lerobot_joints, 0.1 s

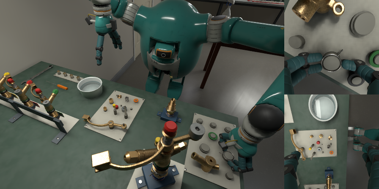R joints 147 73 -98 113 -57 88 64, 418 -163 248, -1 0 -100, -100 -1 1, 126, tips 0 -75 146, 12 74 147, -12 74 147. L joints 108 80 -101 86 -76 68 -121, 544 385 8, 0 0 -100, -84 -55 0, 34, tips 0 27 129, 12 -25 130, -12 -25 130. Torso joints 411. Base. Camera 881 174 537, -67 -27 -69, -39 92 2
{"right_j1.pos": 146.7, "right_j2.pos": 73.4, "right_j3.pos": -98.0, "right_j4.pos": 112.6, "right_j5.pos": -56.7, "right_j6.pos": 87.7, "right_j7.pos": 64.5, "right_grip.pos": 100, "right_thumb_x.pos": 0.0, "right_thumb_y.pos": -74.9, "right_thumb_z.pos": 145.6, "right_index_x.pos": 11.5, "right_index_y.pos": 73.6, "right_index_z.pos": 146.7, "right_middle_x.pos": -11.5, "right_middle_y.pos": 73.6, "right_middle_z.pos": 146.7, "left_j1.pos": 108.2, "left_j2.pos": 79.7, "left_j3.pos": -100.9, "left_j4.pos": 86.3, "left_j5.pos": -76.3, "left_j6.pos": 68.0, "left_j7.pos": -120.6, "left_grip.pos": 27, "left_thumb_x.pos": 0.0, "left_thumb_y.pos": 26.5, "left_thumb_z.pos": 128.9, "left_index_x.pos": 11.5, "left_index_y.pos": -24.7, "left_index_z.pos": 130.1, "left_middle_x.pos": -11.5, "left_middle_y.pos": -24.9, "left_middle_z.pos": 130.0, "t1.pos": 411.3, "forward.pos": 0.0, "left.pos": 0.0, "turn_left.pos": 0.0}

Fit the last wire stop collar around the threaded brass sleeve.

{"right_j1.pos": 146.7, "right_j2.pos": 73.4, "right_j3.pos": -98.0, "right_j4.pos": 112.7, "right_j5.pos": -56.7, "right_j6.pos": 87.7, "right_j7.pos": 64.5, "right_grip.pos": 100, "right_thumb_x.pos": 0.0, "right_thumb_y.pos": -74.9, "right_thumb_z.pos": 145.6, "right_index_x.pos": 11.5, "right_index_y.pos": 73.6, "right_index_z.pos": 146.8, "right_middle_x.pos": -11.5, "right_middle_y.pos": 73.6, "right_middle_z.pos": 146.8, "left_j1.pos": 108.3, "left_j2.pos": 79.8, "left_j3.pos": -100.9, "left_j4.pos": 86.4, "left_j5.pos": -76.3, "left_j6.pos": 68.3, "left_j7.pos": -120.6, "left_grip.pos": 15, "left_thumb_x.pos": 0.0, "left_thumb_y.pos": 24.4, "left_thumb_z.pos": 128.2, "left_index_x.pos": 11.5, "left_index_y.pos": -22.4, "left_index_z.pos": 129.3, "left_middle_x.pos": -11.5, "left_middle_y.pos": -22.2, "left_middle_z.pos": 129.1, "t1.pos": 411.3, "forward.pos": 0.0, "left.pos": 0.0, "turn_left.pos": 0.0}
